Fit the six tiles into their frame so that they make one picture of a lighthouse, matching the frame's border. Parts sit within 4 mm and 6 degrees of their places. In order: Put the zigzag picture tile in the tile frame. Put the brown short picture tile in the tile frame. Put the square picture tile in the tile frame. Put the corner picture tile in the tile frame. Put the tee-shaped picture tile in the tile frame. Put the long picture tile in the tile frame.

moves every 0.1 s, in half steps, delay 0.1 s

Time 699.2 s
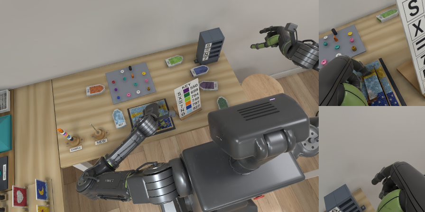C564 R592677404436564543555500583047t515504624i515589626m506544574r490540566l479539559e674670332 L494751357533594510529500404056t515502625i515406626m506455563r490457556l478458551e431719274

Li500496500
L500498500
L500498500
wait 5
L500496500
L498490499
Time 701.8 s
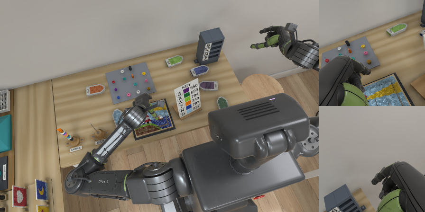C564 R592677405436564543555500583047t515504624i515589626m506544574r490540566l479539559e674670332 L483733359537592511529500404066t514509624i515400626m506456574r490460566l478460559e424707273

L419482464506500487500
L432482444506500487500
L450482433506500487500e506318425
L466484433503500488500e522336450
L477488448502498492500e525386467
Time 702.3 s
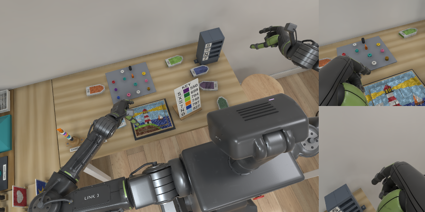C564 R592677404436564543555500583047t515504624i515589626m506544574r490540566l479539559e674670332 L464729349547587514528500404066t514509624i515400626m506456574r490460566l478460559e419669250

L488494468
L495496488501500498500
hold
hold
L500500500
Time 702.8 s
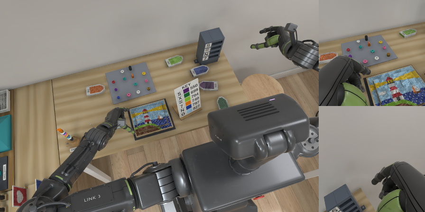C564 R592677404436564543555500583047t515504624i515589626m506544574r490540566l479539559e674670332 L461727341551585515529500404066t514509624i515400626m506456574r490460566l478460559e423653246

hold
hold
hold
hold
hold
